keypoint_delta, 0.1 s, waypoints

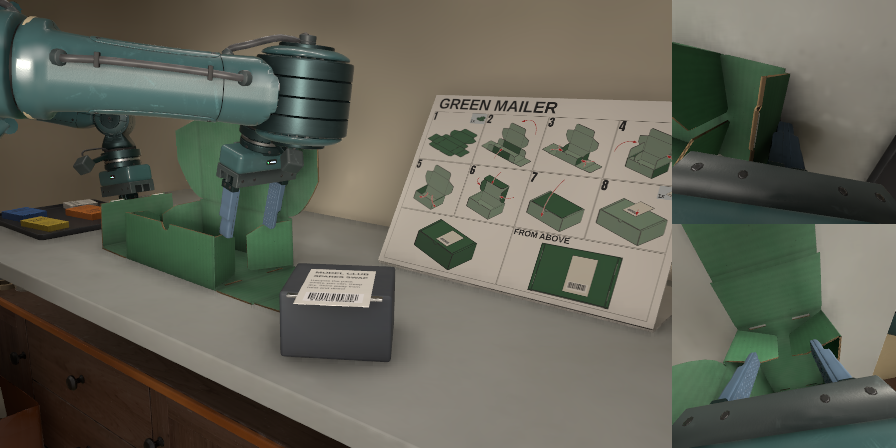R -128 215 912, -20 96 18, -68 -1 -73, 71. L -368 286 1130, 14 98 -13, -72 20 67, 0. Base. Camera 1159, 0 23 97, 100 0 0

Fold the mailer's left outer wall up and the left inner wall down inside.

R500509500498500495504500502 L489498512531491471529485473 B500500500
